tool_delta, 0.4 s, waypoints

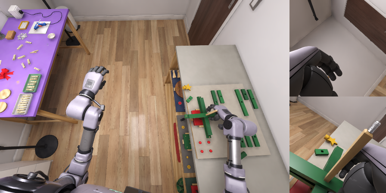R 431 754 167, -11 99 1, -5 -2 100, 36, tips 15 21 124, 23 71 125, 5 72 125, -11 40 63, -27 39 56. L -214 537 322, 8 72 69, -29 67 -68, 42, tips 15 -18 124, 23 -76 125, 5 -75 125, -13 -76 122, -34 -76 109. Base. Head 13 69. Camera 882, 0 93 36, 100 0 0

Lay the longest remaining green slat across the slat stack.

R470491473499500508500t500501500i500500500m500500500r500500503l500499503 L500500500500500500499t500500500i500500500m500501500r500500500l500500500
